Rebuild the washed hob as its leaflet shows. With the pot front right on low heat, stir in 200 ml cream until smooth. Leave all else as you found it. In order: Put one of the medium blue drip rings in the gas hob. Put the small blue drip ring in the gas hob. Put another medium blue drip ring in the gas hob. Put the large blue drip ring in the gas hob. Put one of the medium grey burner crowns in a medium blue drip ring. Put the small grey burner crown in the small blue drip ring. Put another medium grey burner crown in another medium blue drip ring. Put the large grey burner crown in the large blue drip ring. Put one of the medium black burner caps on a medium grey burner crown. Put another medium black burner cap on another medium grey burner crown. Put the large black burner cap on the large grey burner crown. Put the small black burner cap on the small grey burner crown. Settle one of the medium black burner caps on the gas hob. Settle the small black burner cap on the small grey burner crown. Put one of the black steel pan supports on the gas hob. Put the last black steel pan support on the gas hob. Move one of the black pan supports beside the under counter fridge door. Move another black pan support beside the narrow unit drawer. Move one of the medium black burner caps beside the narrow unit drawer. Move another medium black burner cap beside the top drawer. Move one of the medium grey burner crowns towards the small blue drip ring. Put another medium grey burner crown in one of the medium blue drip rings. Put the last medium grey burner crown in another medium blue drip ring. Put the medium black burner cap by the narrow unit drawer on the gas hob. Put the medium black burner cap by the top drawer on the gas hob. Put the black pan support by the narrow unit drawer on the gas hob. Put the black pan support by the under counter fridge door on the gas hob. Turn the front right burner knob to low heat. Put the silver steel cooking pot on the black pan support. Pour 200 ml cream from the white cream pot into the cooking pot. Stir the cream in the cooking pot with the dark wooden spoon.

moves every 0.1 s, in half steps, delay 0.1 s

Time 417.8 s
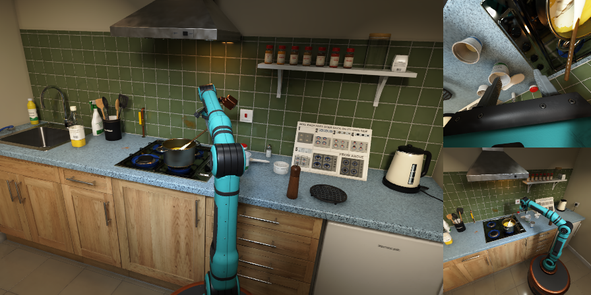C521 R495621626516596522428496569068

R412518635475538525500
R423516619478532521496
R440512590483524516500
R457508563488518514496
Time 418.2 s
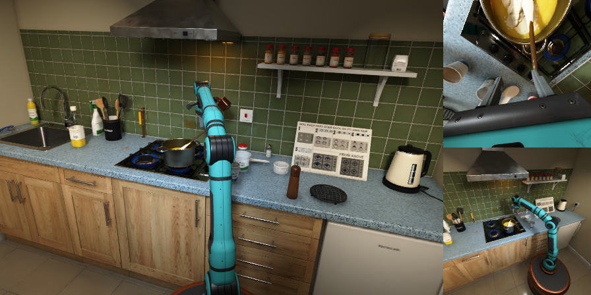C521 R480624648506600506446498584060

R474504537
R488500515497506505496
hold
R498498500500500500496
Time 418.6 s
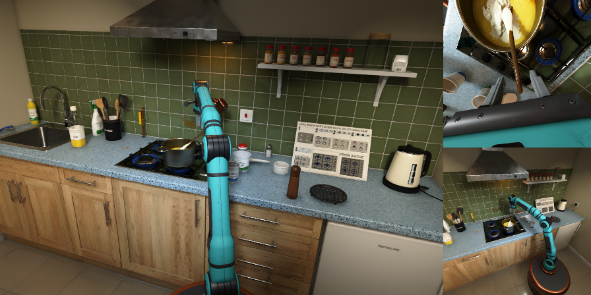C521 R475625657500600500452500588052

hold
R499498498500500500496
hold
R501496496500500500496
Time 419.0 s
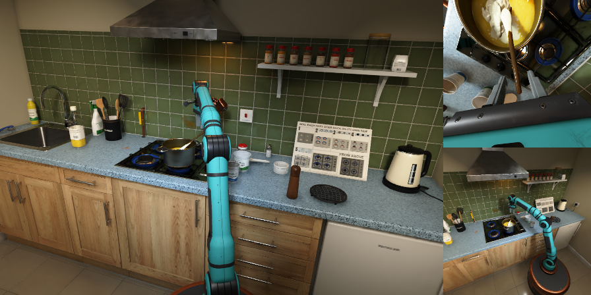C521 R474625657500600500452500588044

hold
hold
hold
hold
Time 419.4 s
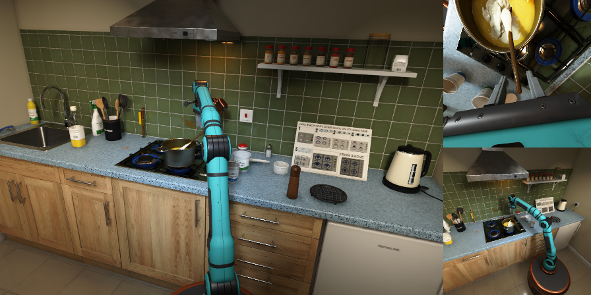C521 R475625657500600500453500588040

hold
hold
hold
hold
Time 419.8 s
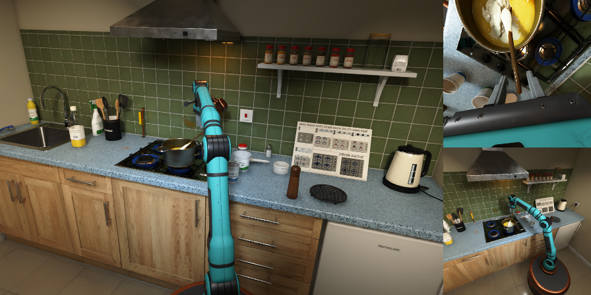C521 R475625657500600500452500588040

hold
hold
hold
hold
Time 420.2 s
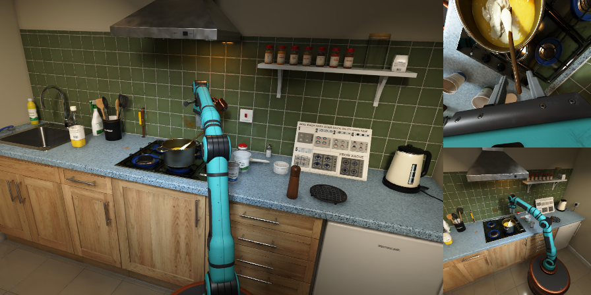C521 R475625657500600500452500588040

hold
hold
hold
hold
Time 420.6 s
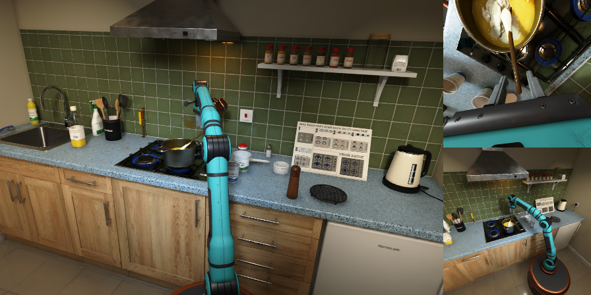C521 R475625657500600500452500588040

hold
hold
hold
hold
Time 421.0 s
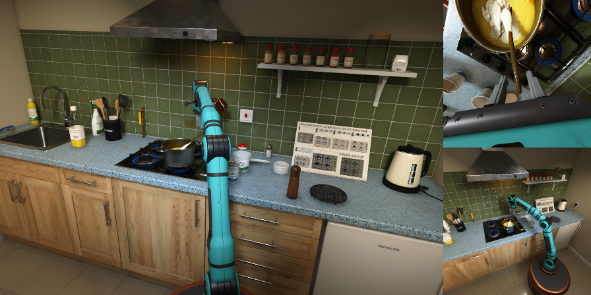C521 R475625657500600500452500588040

hold
hold
hold
hold
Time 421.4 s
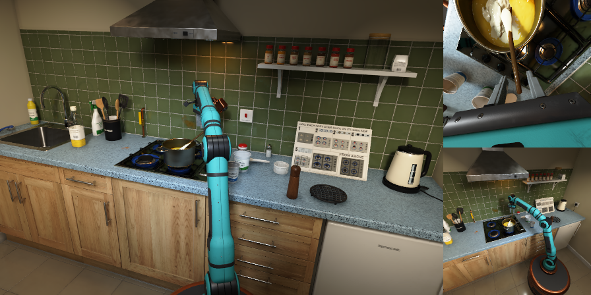C521 R475625657500600500452500588040

hold
hold
hold
hold
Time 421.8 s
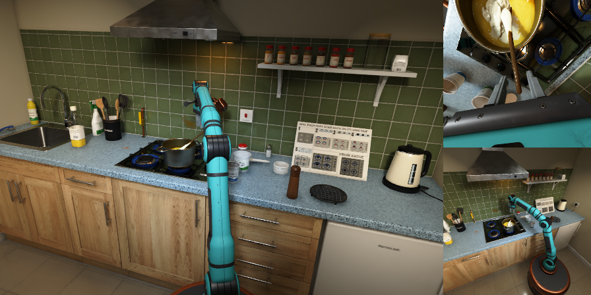C521 R475625657500600500452500588040

hold
hold
hold
hold
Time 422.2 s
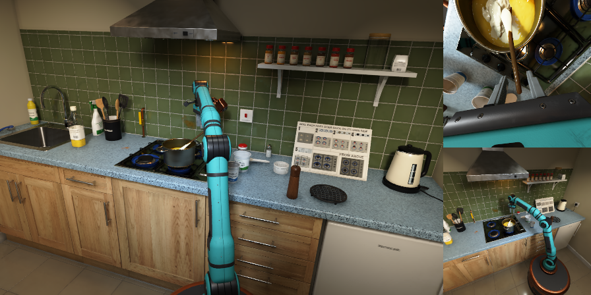C521 R475625657500600500452500588040

hold
hold
R501498496
R499508496500502500500
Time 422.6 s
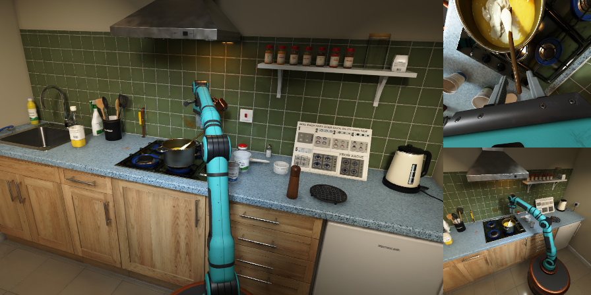C521 R475625657500600500452500588040

R498520493500504500500
R496538491500506500500
R495554488
R496564491500504500500
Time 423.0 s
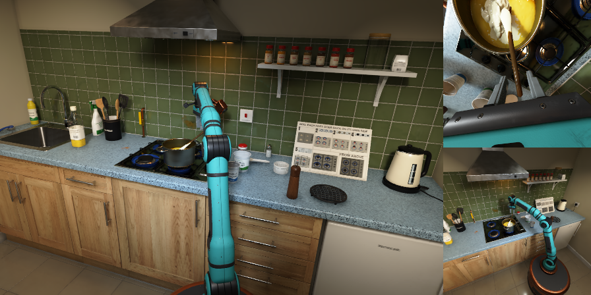C521 R474628657500600500454500589040

R498566493
R500556494
R501544496
R501526496502500500500
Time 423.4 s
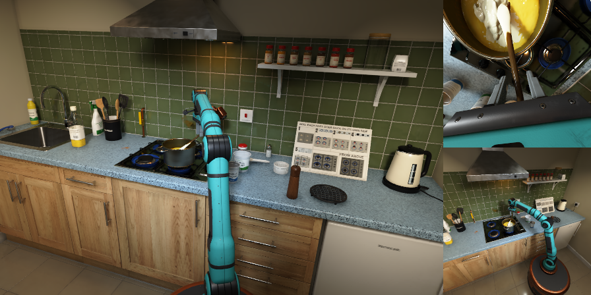C521 R474639656500600499456501590040

hold
hold
hold
hold
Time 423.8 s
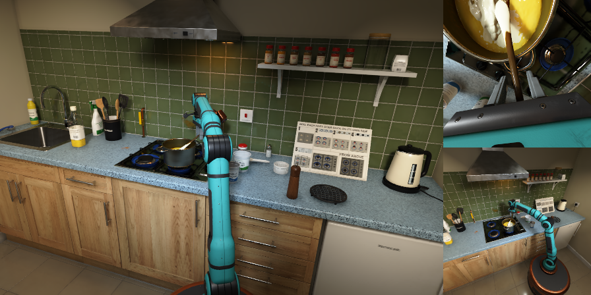C521 R474643656500600500456500590040

R500496498500500500460
hold
hold
R501498496
